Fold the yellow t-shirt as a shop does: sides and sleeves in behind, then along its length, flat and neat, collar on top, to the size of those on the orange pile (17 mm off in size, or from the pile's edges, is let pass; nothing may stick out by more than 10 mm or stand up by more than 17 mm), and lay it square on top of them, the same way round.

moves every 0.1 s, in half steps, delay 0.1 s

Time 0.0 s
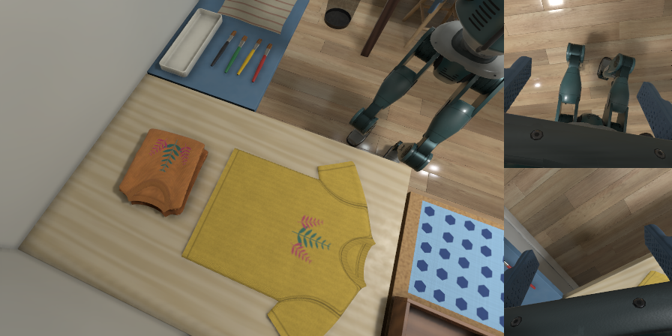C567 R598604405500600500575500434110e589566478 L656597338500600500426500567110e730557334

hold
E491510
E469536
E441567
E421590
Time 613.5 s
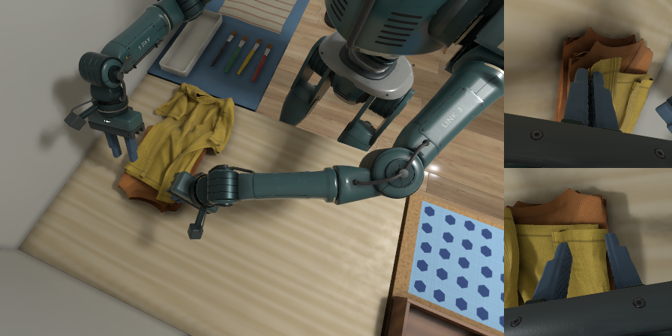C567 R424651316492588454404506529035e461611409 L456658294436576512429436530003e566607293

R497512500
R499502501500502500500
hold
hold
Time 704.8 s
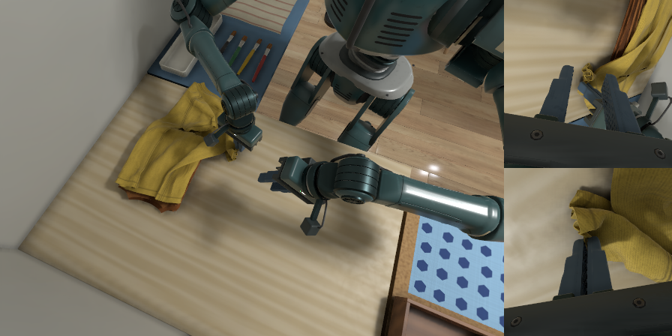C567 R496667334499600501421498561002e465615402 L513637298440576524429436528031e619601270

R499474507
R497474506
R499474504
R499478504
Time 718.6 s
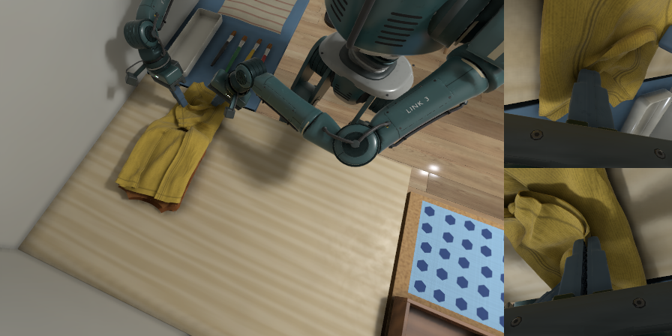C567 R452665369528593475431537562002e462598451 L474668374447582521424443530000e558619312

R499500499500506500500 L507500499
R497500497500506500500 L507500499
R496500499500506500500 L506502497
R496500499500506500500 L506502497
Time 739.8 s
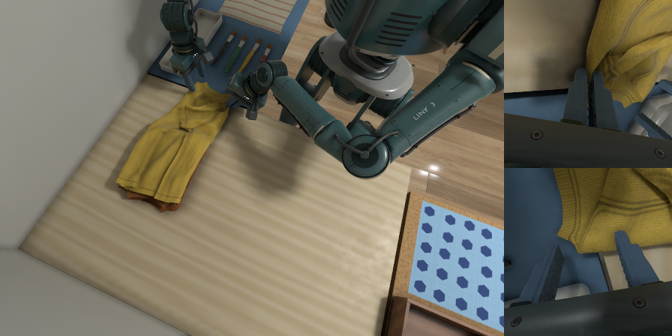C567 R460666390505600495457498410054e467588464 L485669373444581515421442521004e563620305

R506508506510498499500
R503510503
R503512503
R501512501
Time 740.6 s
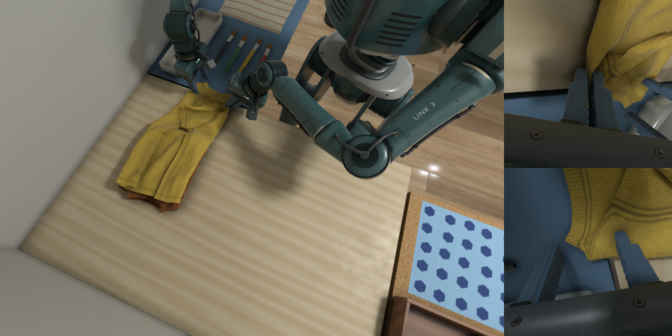C567 R461670392506600503458505409054e465591462 L485669373444581515421442521004e563620305

R493502504
R492502503
R490500501
R492500503
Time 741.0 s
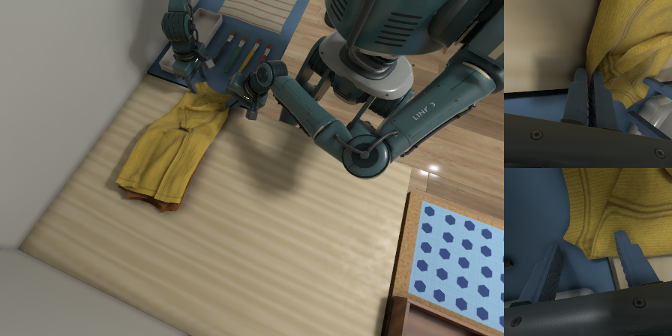C567 R460670392506600503458505409054e466591462 L485669373444581515422442521004e563620305

R490500504
R492500503
R492500503
R493500501
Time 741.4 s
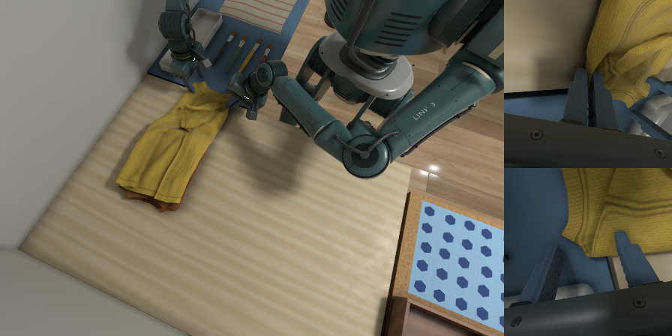C567 R458670393506600502458505409054e466591462 L485669373444581515422442521004e563620305

R496500501
R497500500
hold
hold
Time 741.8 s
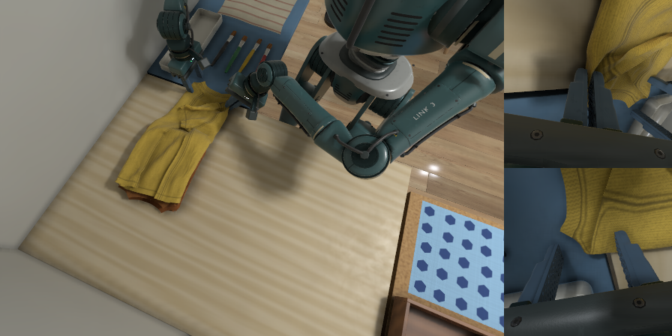C567 R457670393506600503458505409054e466591462 L485669373444581515422442521004e563620305

hold
R501498501
R503494500
R504490499
R506490497500500497500
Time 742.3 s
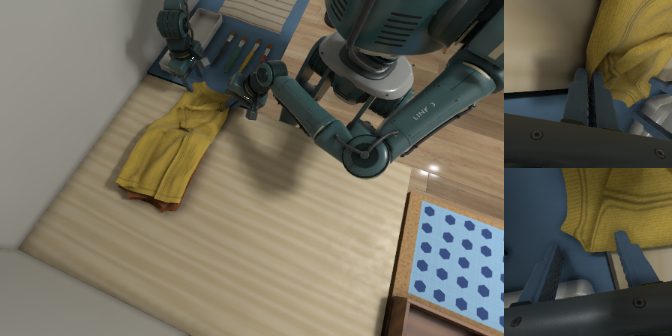C567 R457669393506600503458505409054e466590462 L485669373444581515422442521004e563620305

R508494497
R508498497500500500500
R510498496
R508502497
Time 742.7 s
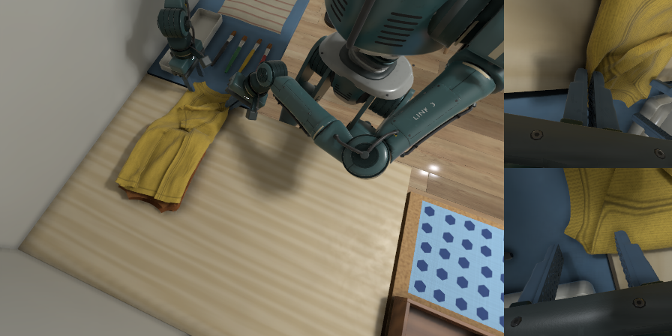C567 R459668393507600503458505409054e466590462 L485669373444581515421442521004e563620305

R507508499
R506512500
R503512500
R497510500
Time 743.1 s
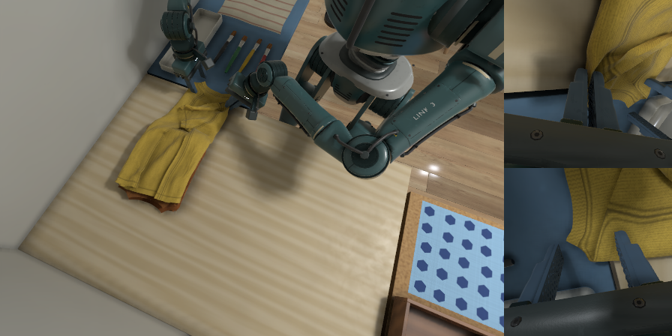C567 R460670392507600503458505409054e466591462 L485669373444581515421442521004e563620305

R496506501
R496502501
R494502503
R492502503
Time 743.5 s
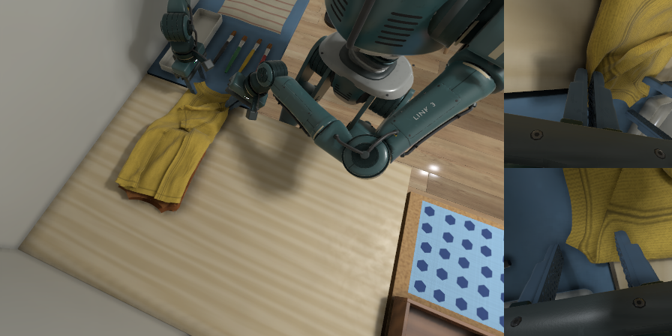C567 R460671392507600502459505409054e466591462 L485669373444581515422442521004e563620305

R490502504
R490502504
R492502503
R492502503
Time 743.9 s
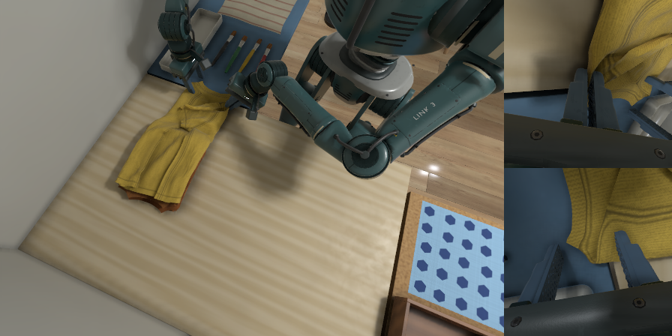C567 R458671393507600502458505409054e466591462 L485669373444581515422442521004e563620305

R492500503
R492500503
hold
R497502500
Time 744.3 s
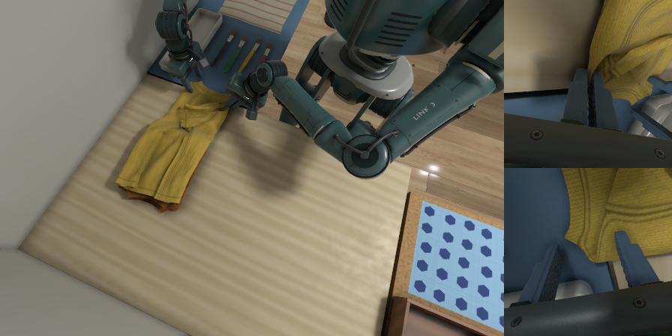C567 R456671394507600502458505409054e466591462 L485669373444581515422442521004e563620305

R499502501
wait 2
R500502500500500500496
R499502499500496500500
R496502499499490501494
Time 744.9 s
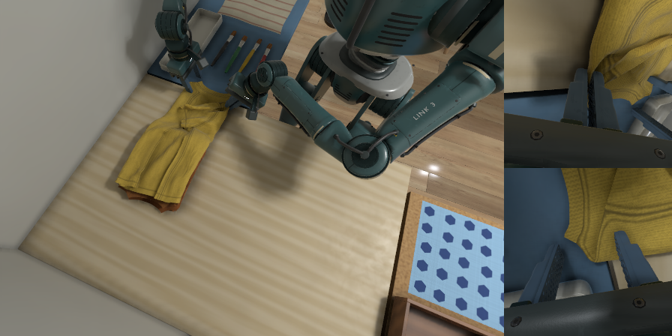C567 R456671394507600502459505409053e466591462 L485669373444581515422442521004e563620305

R494502497494484503500
R494504497492482503495
R494504494493484504500
R494504494494484506497
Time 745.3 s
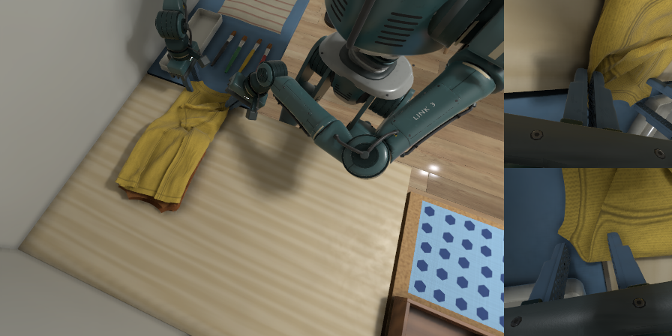C567 R455671393506600500466502406040e466590463 L485669373444581515422442521004e563620305

R496502496491486506500
R496502499490490504500
R496502499
R499502499497498500500
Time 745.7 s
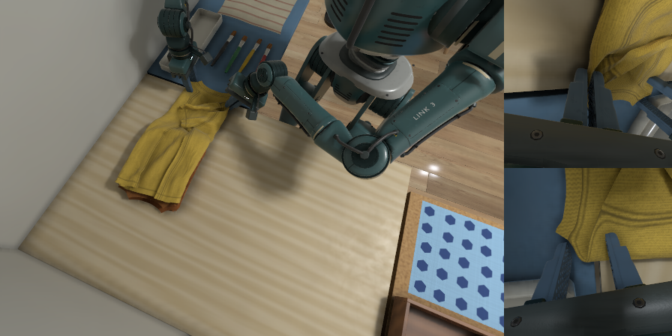C567 R454672392502600494477495403036e467589464 L485669373444581515422442521004e563620305

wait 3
R500502500
hold
R500504500
R500504500501500499495
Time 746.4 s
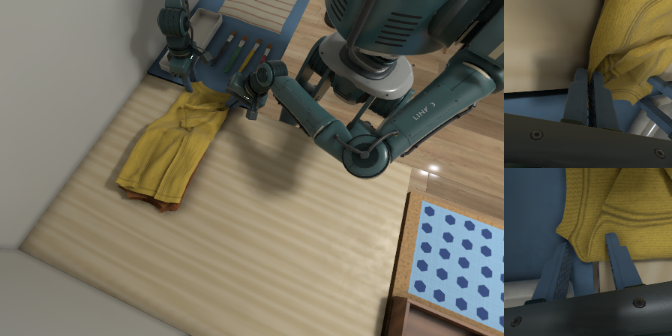C567 R454672392502600492478493403036e467589465 L485669373444581515422442521004e563620305

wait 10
R500506500
hold
R500504503
L500500500
hold
